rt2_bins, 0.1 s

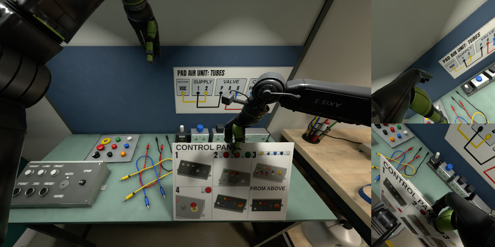R 399 -165 243, -50 0 -87, 84 24 -49, 0, tips 17 39 125, 22 56 125, 7 53 126, -13 48 122, -27 50 109. L 581 109 504, 0 0 -100, -100 0 0, 96, tips 15 12 123, 21 -106 124, 4 -106 125, -13 -107 122, -28 -104 102. Base. Head 0 37. Camera 111 -1 576, 80 1 -60, 1 -100 0

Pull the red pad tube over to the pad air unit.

0 128 128 128 128 128 128 220 128 121 128 128 135 128 128 134 128 128 135 128 128 135 128 128 128 128 128 128 128 0 128 128 128 128 128 128 128 128 128 128 128 128 128 128 128 128 128 128 128 128
